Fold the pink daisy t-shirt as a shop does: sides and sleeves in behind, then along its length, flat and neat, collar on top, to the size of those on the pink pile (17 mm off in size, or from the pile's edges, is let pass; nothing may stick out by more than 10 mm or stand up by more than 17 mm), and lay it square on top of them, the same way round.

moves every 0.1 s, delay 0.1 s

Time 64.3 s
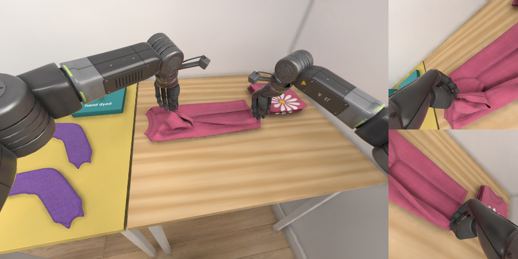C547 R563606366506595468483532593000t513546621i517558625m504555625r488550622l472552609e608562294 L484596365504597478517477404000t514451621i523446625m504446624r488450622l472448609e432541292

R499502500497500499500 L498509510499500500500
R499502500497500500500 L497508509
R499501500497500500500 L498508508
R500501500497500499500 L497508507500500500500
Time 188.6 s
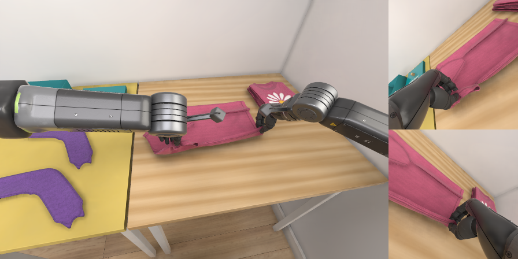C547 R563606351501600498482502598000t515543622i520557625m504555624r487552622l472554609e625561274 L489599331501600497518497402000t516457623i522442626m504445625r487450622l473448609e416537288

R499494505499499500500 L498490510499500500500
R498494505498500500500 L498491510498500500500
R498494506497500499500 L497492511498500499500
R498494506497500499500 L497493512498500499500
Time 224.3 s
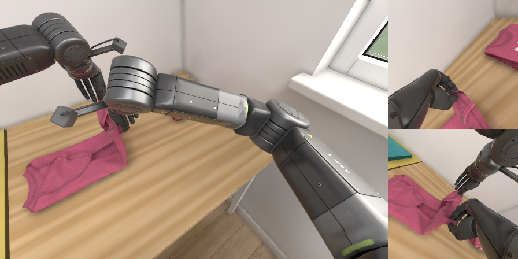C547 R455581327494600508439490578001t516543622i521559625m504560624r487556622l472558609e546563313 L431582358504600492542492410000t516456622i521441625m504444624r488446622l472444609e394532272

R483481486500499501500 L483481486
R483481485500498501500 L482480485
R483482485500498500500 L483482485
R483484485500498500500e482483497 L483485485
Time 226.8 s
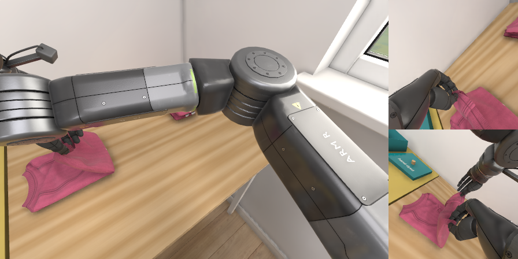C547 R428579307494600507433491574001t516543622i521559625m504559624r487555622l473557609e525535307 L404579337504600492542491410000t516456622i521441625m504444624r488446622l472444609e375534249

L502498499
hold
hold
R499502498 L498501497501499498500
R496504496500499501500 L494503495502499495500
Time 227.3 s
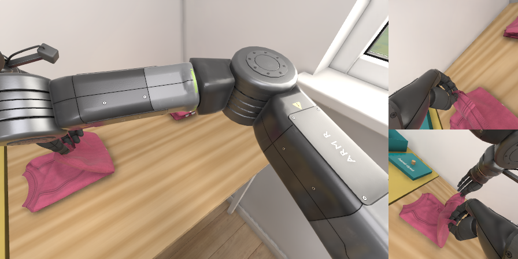C547 R428579307494600507433491574001t516543622i521559625m504559624r487555622l473557609e525535307 L404579337504600492542491410000t516456622i521441625m504444624r488446622l472444609e375534249

R494507494501498501500 L491506492503499492500
R492508493 L489507491504500491500
R492509492500498500500 L489509490505499490500
R491510493500498500500 L488510490506499489500
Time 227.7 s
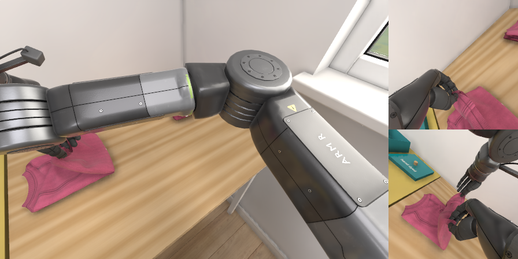C547 R426581305493599508432489572001t516543622i521559625m504559624r487555622l473557609e523537306 L402581335512599496543491410000t516456622i521441625m504444624r488446622l472444609e372537243

R492511493500498501500 L488511490506499488500
R491513492501498501500 L487513490506499488500
R492513492500498500500 L487513490506498487500
R492513492500498500500 L488514490506498487500
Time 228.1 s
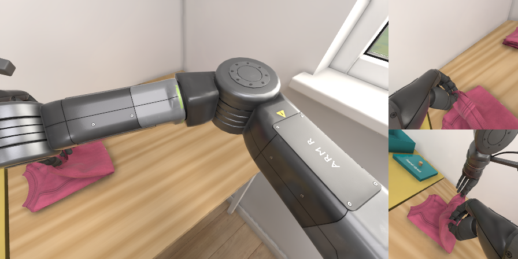C547 R422586302492599508430489570001t516543622i521560625m504559624r487555622l473557609e520539305 L397586332528596503542491410000t516456622i521441625m504444624r488446622l472444609e368543233

R493513493500498500500 L489514490506499487500
R494513494 L490514491506499488500
R495512495500498501500 L490512492506499489500
R496511495 L491511492505499490500
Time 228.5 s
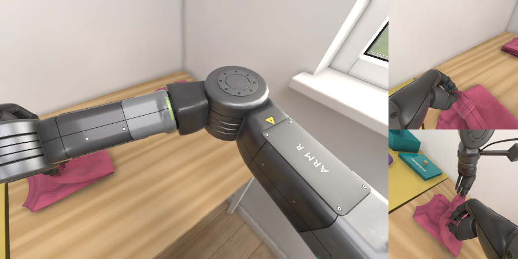C547 R419592300493599508428489569001t516543622i521560625m504559624r487555622l473557609e517542304 L393592329543589512543491410000t516455622i521441625m504444624r488446622l472444609e366548224

R497509496 L494510494504499491500
R498507496 L495508495503499493500
R499504498 L497505497
L499501498501500498500
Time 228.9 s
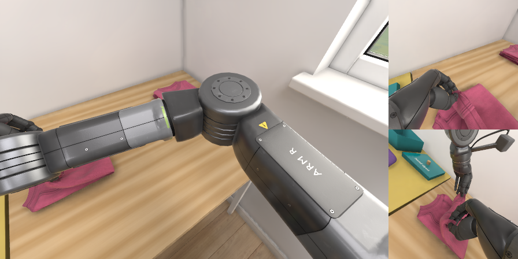C547 R417596299492599507427489568001t516543622i521560625m504559624r487555622l473557609e516544303 L390596327554582517543491410000t516455622i521441625m504444624r488446622l472444609e365550218

hold
R501499499 L502498499
hold
R500499498500499499500 L501499498500500499500
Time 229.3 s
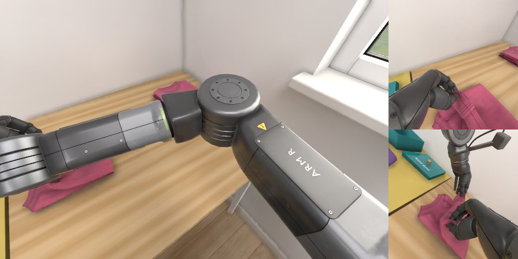C547 R417596298492599507427489568001t516543622i521560625m504559624r487555622l473557609e515545303 L390596327555581518542491410000t516455622i521441625m504444624r488446622l472444609e365550217

R500500498501498499500 L499500497502500497500
R498500497501497499500 L497502496503499494500
R497501496502497499500e495507497 L496503495504499491500
R496501495502496498500e495511497 L495503495505499490500
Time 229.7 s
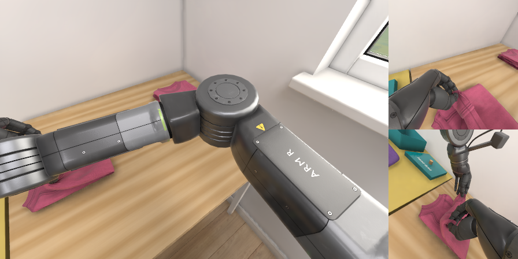C547 R416597298493599508426489566001t516543622i521560625m504559624r487555622l473557609e515545303 L389597326558579520542491410000t516455622i521441625m504444624r488446622l472444609e365551216

R497502495502496498500i500490497e494512497 L494504495506499489500
R497502496502496498500e495509497 L495504495506499489500
R497502496502496499500 L495504494505499489500
R496501495502496499500t500511495m500496499 L496503495505499490500
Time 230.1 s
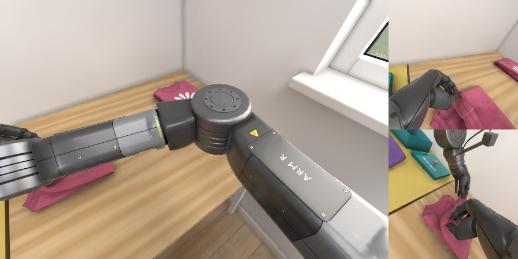C547 R415598297495599510422490561001t517543622i521559625m504559624r487555622l473557609e513549302 L387599324570566526542491410000t516455622i521441625m504444624r488446622l472444609e365552212

R497501495501497499500 L496502495504499492500
R499500497501498499500 L497501497503499494500
hold
Ri499490497
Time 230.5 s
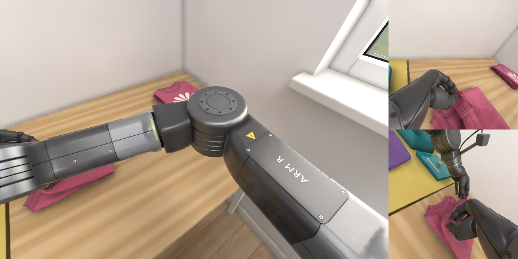C547 R413599296496599512419490558001t517543622i521559625m504558624r487555622l473557609e511549301 L386600323576557530542491410000t516455622i521441625m504444624r488446622l472444609e365553211

hold
R501499499l500499500
Rt501512496r500499500
Rt501512495
Rt500511496i500491497r501500500
Rt500502499i500495498m501500500r500503500l499504500
R500498499t499492502i500502500m500504501r500508500l500506500
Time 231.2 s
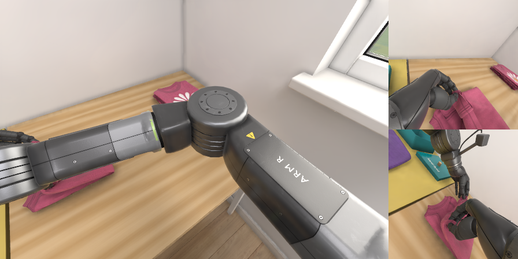C547 R413599296496599512419490558001t517543622i521559625m504558624r488555622l473556609e511549301 L386600323576557530542491410000t516455622i521441625m504444624r488446622l472444609e365553211

Rt498485502i500507500m500507501r500511500l499511500
R500498499i500505501m500504501r500506500l500507500 L501498499500500499500
R500498498t499489501i500507500m500506500r500507500l500508500
R499496498t500495500 L500499499501499498500
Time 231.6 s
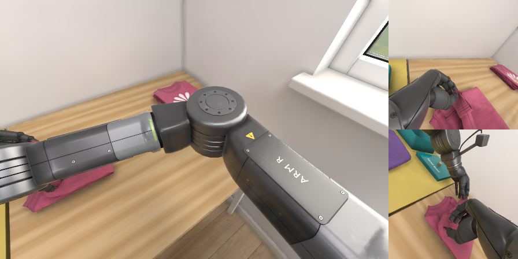C547 R413599295496599512419490558020t515529624i521564626m504564626r487564622l472567609e511549301 L386600323577557530542491410000t516455622i521441625m504444624r487446622l472444609e365553211

R499494497499500501500 L500499499501499498500
R500492497498500502500 L499500498501500498500
R501490497498499502500 L499499498502500497500
R502487497498500502500 L499500498502500496500
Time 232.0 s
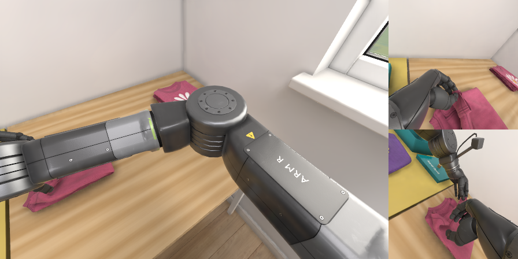C547 R412597295495599510419490558027t515526624i521568625m504568625r487569622l472571609e511549301 L385600323578554531543491410000t516455622i521441625m504444624r488446622l472444609e365554210

R504486497498501501500 L499501497502499496500
R506486497498502501500 L498501497502500496500
R508487498498502501500 L498501496502499496500
R509487497498502502500 L498501497502500496500
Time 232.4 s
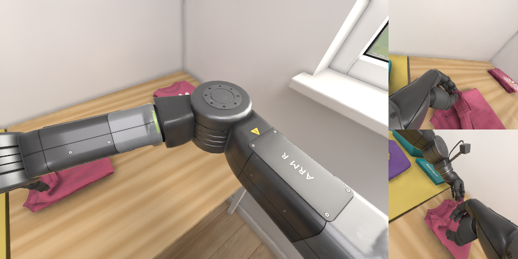C547 R413592294493599508420490559027t515526624i521568625m504568625r487569622l472571609e512547302 L384601322581549533542491410000t516455622i521441625m504444624r487446622l472444609e365554210

R509488497499503501500 L499501497502500496500
R508490497 L499500498502500497500
hold
hold
